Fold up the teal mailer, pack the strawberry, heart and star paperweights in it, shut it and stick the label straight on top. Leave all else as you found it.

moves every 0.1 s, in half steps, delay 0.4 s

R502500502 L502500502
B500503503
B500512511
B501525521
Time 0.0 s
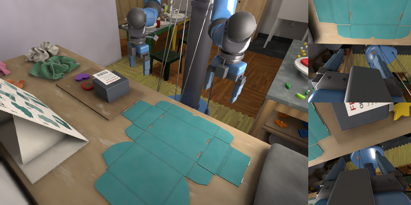C539 R483605439500600500433500574094e501556519 L560594378500600500433500574094e576561455

B501536531
B501543538
B500547542
B500549543
B500547541
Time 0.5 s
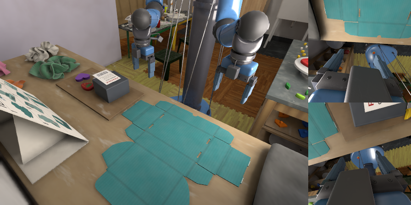C539 R491605431501600499429501571094e505556513 L570593374501600499430501571094e582561452

B500541537
B500532530
B501521520
B501510510
hold
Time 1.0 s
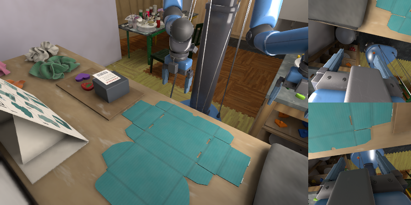C539 R530605400500600500418500558094e529556483 L617594357500600500419500558094e617561436

hold
hold
hold
hold
hold
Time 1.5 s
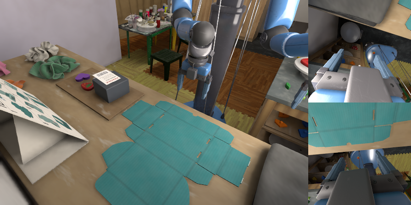C539 R538605394500600500416500555094e535556477 L627594355500600500416500555094e624561434

hold
hold
R482500499499490504460 L475498490494514499460
R463500492498476510460 L449500474488532498460
R444500483498464514460 L424502458484546498460
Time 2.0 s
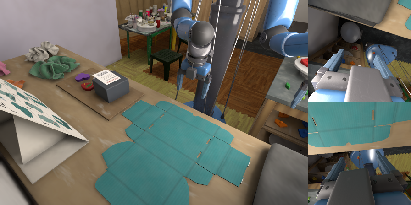C539 R539605394500600500416500555094e534556477 L627594355500600500416500555094e624561434

R429500477497456518500 L405502445480556497500
R419500473495450519500 L398500442478562497460
R417500475495448521460 L395500443476564498460
R417500475497448522460 L393498443476564498460
R419498475497448522460 L393498443476562498460
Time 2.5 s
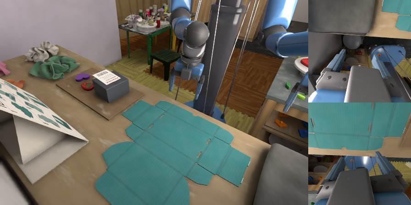C539 R529605392493600498407494536092e533555476 L614594348501600491434508575076e621561433

R419498473495446521460 L393498443476562498500
R419500471495446521467 L393498443476564498500
R419500471497448522500 L393500445476564498500
R419500471495448521500 L395504447476562496500
R421506472495448521500 L400522450478558497500
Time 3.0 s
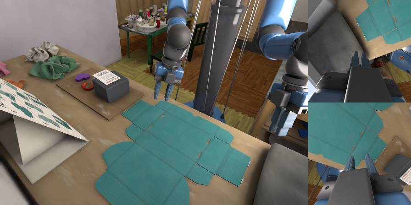C539 R503604383476596485405473483018e528555474 L581594330491595470494530595000e613558424

R425518474495448521500 L410544456480554499500
R437540478495456519500 L436574468486540500500
R450558482496466516500 L464594482490524500500
R473556492497480508500 L486588496
R492544499497492504500 L500566502498502502500
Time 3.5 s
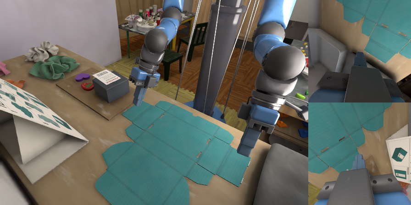C539 R483605375469590470428457445000e523554474 L555598316475589462542545578000e606553415

R502524502 L505534507
hold
R503500505500500500500 L505500505
hold
hold
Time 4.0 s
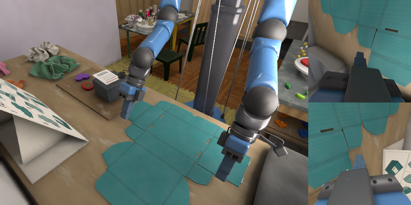C539 R473619371469587461446450432000e519553472 L547618312469587461554550568000e601549409

L502498502
hold
hold
R503498505 L503498505
hold
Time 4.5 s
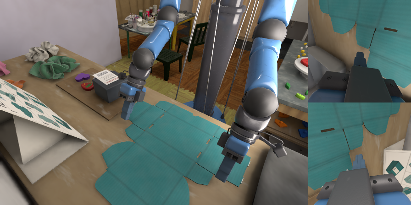C539 R473619371469587461446450432000e519553472 L548619312469587461554550568000e602549409

hold
hold
R504514501 L504512503
R504526499500498500500 L506524501
R504524501 L506524503
R503520505500500500500 L505518505
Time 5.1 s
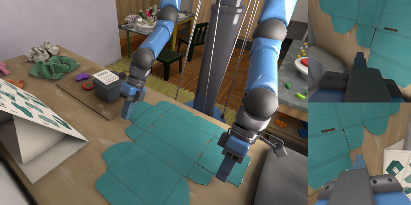C539 R473619371469586461446450432000e519553472 L548619312469587461554550568000e602549409

R503514507 L505514507
R503510507 L503508509
L503508509
R503512507
hold
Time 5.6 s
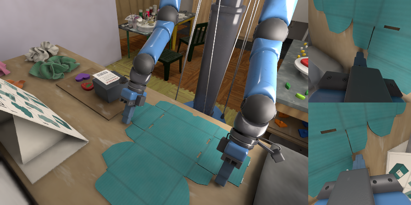C539 R474624371469587461447450432000e518552471 L548624312469587461554550568000e601547407

hold
R508508513 L508506513
R513504518505500497500 L513502520503500496500
R518504525509500491500 L518502527509500491500
R521504532516500488500 L521504532516500488500
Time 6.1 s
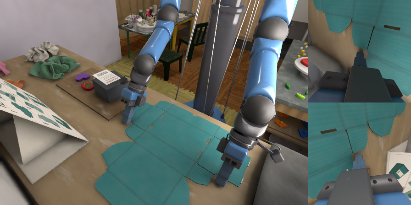C539 R474624371469586460447449432000e518552471 L548624312469586460553551568000e601547407

R530506541518500487500 L530504541518502487500
R537508548519500485500 L539504550521502485500
R545508560521500485500 L546506558521500485500
R550510566521500485500 L549508562519500485500
R552506567521500485500 L553506565519500485500
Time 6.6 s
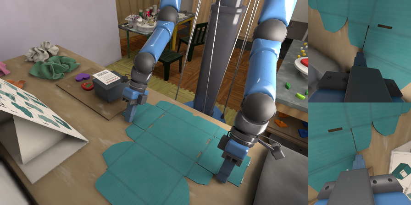C539 R476624374473590465445456429000e519553472 L551624315473590465555545570000e602549409

R552506567521500485500 L553504565519500485500
R549506562519500485500 L547506560519500485500
R542506553519500485500 L541504551519500485500
R531506537521500485500 L530504539521500485500
R519504523519500485500 L517504523519500485500
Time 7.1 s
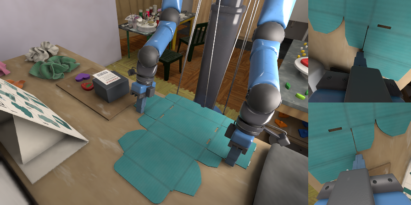C539 R488625389485597481440476424000e522556479 L562625330485597481561524576000e606553416

R500504502512500490500 L500502498
R484504485 L488502484505500497500
R484502485 L488502484
hold
hold
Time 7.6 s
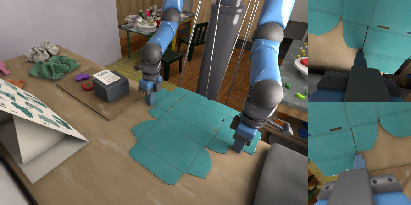C539 R497625400499600498438497422000e523557481 L571625341499600498562502578000e606554417

hold
R500502500
hold
R505502495 L496502501
R512502488 L485502504
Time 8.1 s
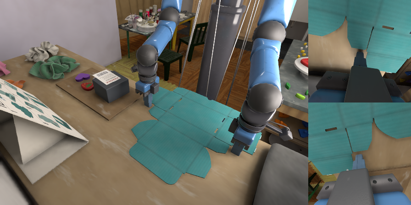C539 R495625398500600500438500422000e521555477 L570625339501600500562499578000e604552413

R517502484500502500500 L478502509
R521502483 L478502513
R518502487 L484502514
L485502516502502502500
hold
L487502516
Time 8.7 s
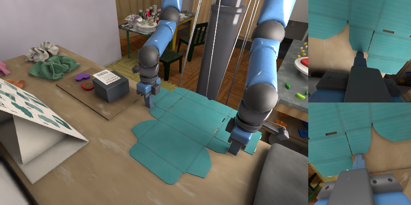C539 R496625396499600501437500422000e521554474 L567625339501600500562500578000e603551413

R518500487 L487500516
R518498487 L485496516
R518494489 L485494516
R516490488 L487494516
R516484488 L487492516
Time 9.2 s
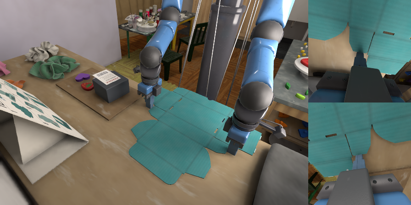C539 R497625396498600502437500423000e521554474 L567625339503600498562500578000e603551413

R516480488 L487488516
R518480489 L487486516
R518480489 L487486516
R520482487 L485486518
R522482487 L483486518
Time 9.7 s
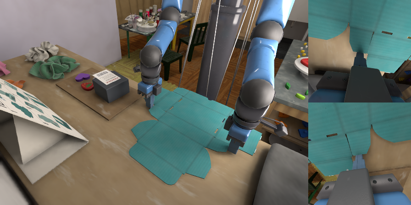C539 R497624395498600502437500423000e521554474 L566623339503600498562500578000e603552414

R525484484 L481486521
R532488477497500495500 L472488526503500505500
R541492470495500493500 L462494535503500507500
R550496465495500493500 L455498542505500507500
R550506465493500493500 L455504542507500507500
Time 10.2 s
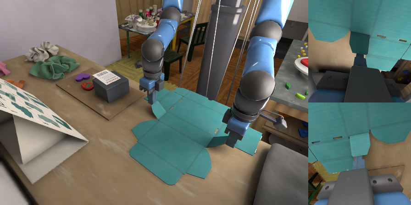C539 R500618393499600500437500422000e522554473 L564618341501600499563500578000e602552415

R548516467491500491500 L456514538509500509500
R541524472493500493500 L463526533507500509500
R531530481 L474532526
R520526489 L485528518
R510518498 L492518511
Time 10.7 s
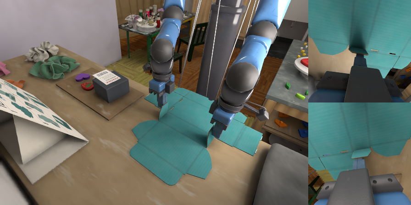C539 R512617383505600496437500422000e524551467 L552617351495600504563500578000e600553419

R506510501 L497510506
hold
R501500504
hold
hold
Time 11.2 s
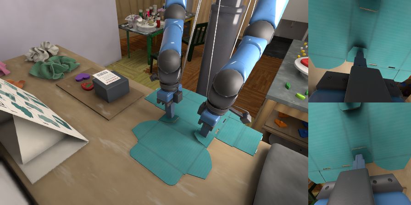C539 R518623379508600494437500422000e526549464 L546623356492599507563500578000e599553420

hold
hold
R499502504
hold
hold
hold
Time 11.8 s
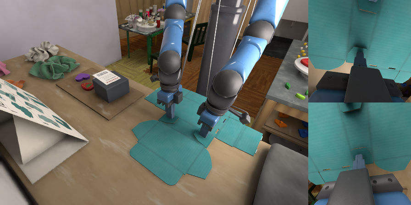C539 R518623379508599493437500422000e526549464 L546623356492599507563500578000e599553420

R499488504500500500526 L502476502500500500540
R499472504 L503450507498500500540
R502456502 L513438520493500503540
R506446503498500498500 L528440541489500506540
R521448507493500491500 L545464564482500511530
R539460510486500484500 L557494580476498512500
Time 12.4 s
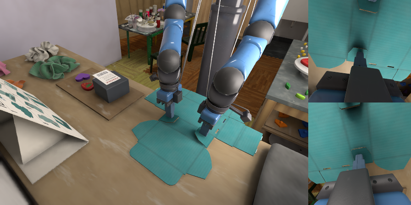C539 R517622379508599494437500422000e525549464 L546620356492599506563500578000e599553420

R551480512481500477500 L561506588474498514500
R557496513480500475500 L561508588472500514500
R559506509478500472500 L561508588472500514500
R558512507480500475500 L562508586473498516500
R547528499486500484500 L560518584474498514500
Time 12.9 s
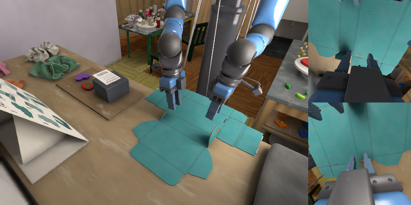C539 R523609379517598486437500422026e526552469 L556610370484598490561518577050e613561439

R535542493493500491500 L555530577476498512500
R522540491 L540542557485500508500
R513530492 L525548534493500503500
R507516495 L510532516
R502506500
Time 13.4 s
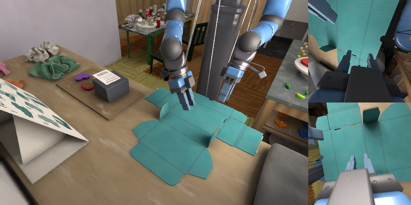C539 R538615380536589471437500422026e528557479 L574613395470588464555547569050e646555480

hold
hold
hold
L502502502
L502504502
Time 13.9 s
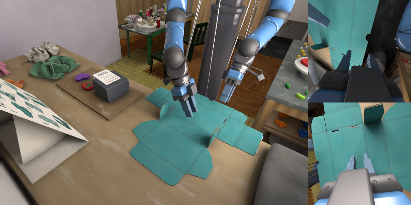C539 R539619378537588471437500422026e528556478 L577619399469587461555550567050e650553483

R504500503
L501504504
hold
hold
hold
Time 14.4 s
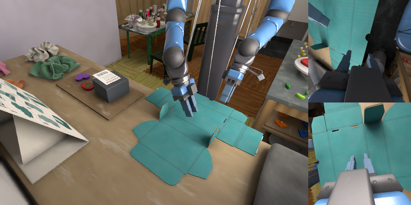C539 R539619378537588471437500422026e528556478 L577620399469587461555550567050e650553483

R503514505 L497518495
R503526505 L492534489
R504528503 L488536486
R502524502 L488530486
R501520504 L492518489
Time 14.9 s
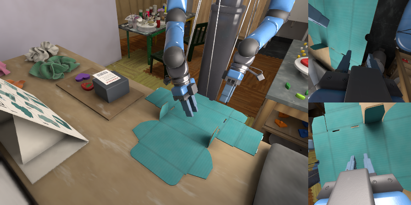C539 R540620379537588471437500422026e528556478 L577621399469587461555550567050e650553483

R501524504 L493506491
R501526504 L493496493
L495486493
L495478493502500502500
L497474495503500505500
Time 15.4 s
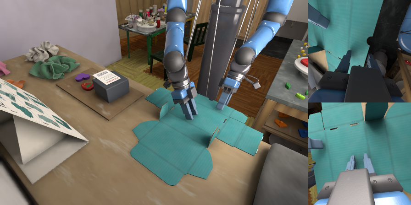C539 R540623379537588470437500422026e528556477 L574627396469587461555550567050e645556479

L491466491503500507500
L488462484505500507500
L480460475507500509500
L473462467508500511500
L470466459508500513500
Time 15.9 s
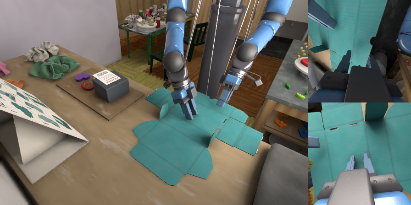C539 R540623379537588470437500422026e528556477 L573620395467587463554550568051e644556480

L470476455506500511500
L471486453504498511500
L469496455502498510500
L472504459500498510500
L477508466499498508500
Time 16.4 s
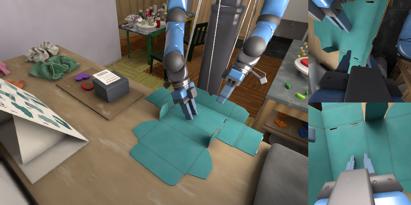C539 R540623378537588469437500423026e528556477 L567611387459586470550549572051e636559475

L482512473
L487514480495500503500
L490514484495500503500
L492512489
L493512491498500502500
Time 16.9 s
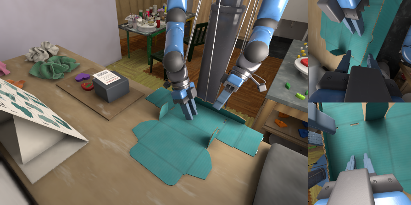C539 R540623378537588469437500423026e528556477 L561611378454584470545551573051e631561467

L493512491
L495512491
L497510493
L507502505502500498500
L519498523509502493500
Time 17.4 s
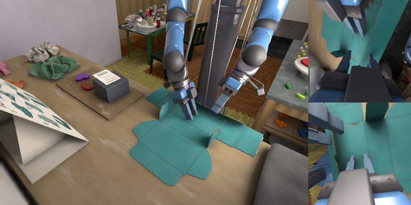C539 R540623378537588469437499423026e528556477 L560613377453582469545553572050e630561466

L536508544512504486500
L546520558511504479500
L539526550509504481500
L527526536506502487500
L515518519503500492500
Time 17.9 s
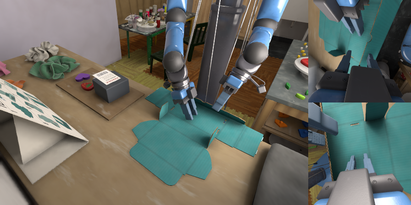C539 R540623378537588470437500423026e528556477 L564613382457587474549546574050e632561468

hold
hold
hold
hold
hold
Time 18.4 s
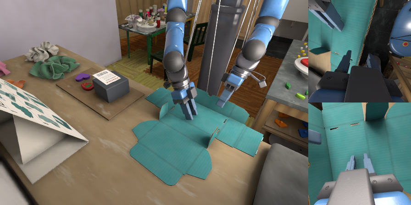C539 R540623378537588470437500423026e528556477 L570617391466592479554537575050e635559473

L499506496
hold
L499504496
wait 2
L517506482
L536506465500502500500
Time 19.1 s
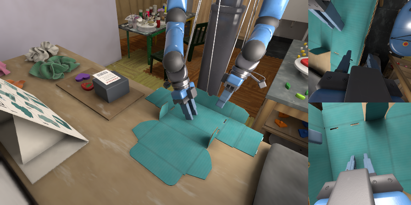C539 R540623378537588470437500423026e528556477 L570617390466592479554537575050e635560472

L555506448
L564508437
L559506444498500500500
L547504459
L529502470500500500500
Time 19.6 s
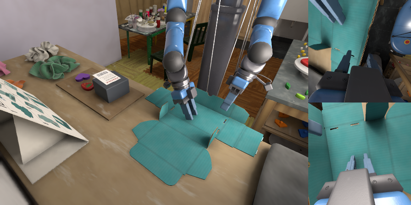C539 R540623378537588470437500423026e528556477 L575617385466592479555537575050e632560472

L512500476
L497494467
L484486459
L472484459
L465484466
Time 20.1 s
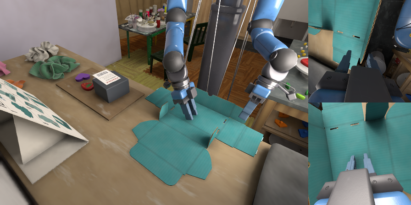C539 R540623378537588470437500423026e528556477 L587617373465591479555538574050e625561467

L453486479500500498500
L445492491502500498500
L443502505505500497500
L442512519507502495500
L447516530509502495500
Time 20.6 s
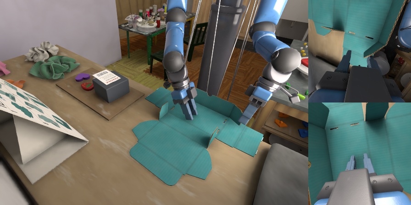C539 R540623378537588470437500423026e528556477 L581613364466592478555538574050e623563457

L455520540509502495500
L471520544
L485518546
L497516536
L503512521
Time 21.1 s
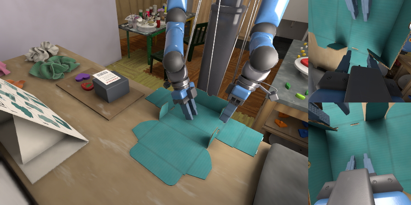C539 R540623378537588470437500423026e528556477 L565614368470594484557531576050e622563451

L508502487
L513490457
L531472442498498502500
L545454442495496505500
L528430460497490504500
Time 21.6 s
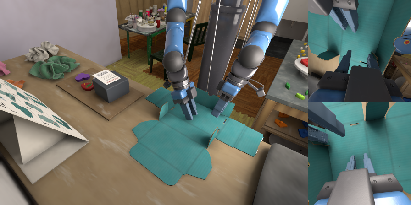C539 R540623378537588470437500423026e528556477 L563617377471594485558530576050e625563456

L503420480502480498500
L483450481510460498500
L474490474517440497500
L470510469519432495500
L470514469517432497500
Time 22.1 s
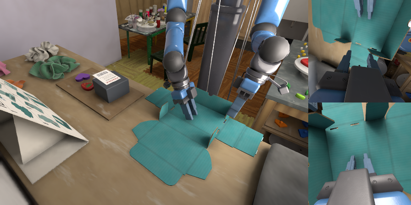C539 R540623378537588470437500423026e528556477 L570603365469593481552533579050e622563451

L472514471517432497500
L474512474519430497500
L472512473519430497500
L472514473517430497500
L471512475517430497500
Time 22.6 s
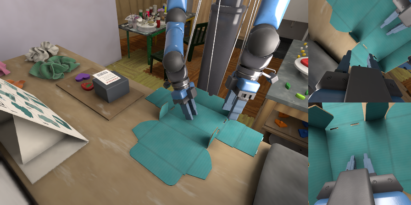C539 R540623378537588470437500423026e528556477 L563600358483597482501519598050e615561440

L471518475519434497500
L479544481520448491500
L488572488523466485500
L495574495518484487500
L500562500514494490500
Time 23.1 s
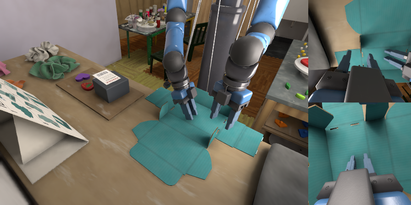C539 R540623378537588470437500423026e528556477 L555603351496600492439504579050e604557426

L502536502507500493500
L502512500502502498500
hold
hold
L500502500500500500460
